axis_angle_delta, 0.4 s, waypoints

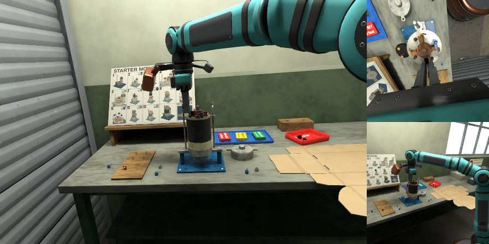R 743 72 218, 0 0 -100, -89 45 0, 8. Camera 61 352 385, 90 -35 -28, -38 -92 -8

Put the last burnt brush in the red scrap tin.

position: 0.0 0.0 3.7; rotation: 0.62 -0.78 0.06 0.1; gripper: 0.0
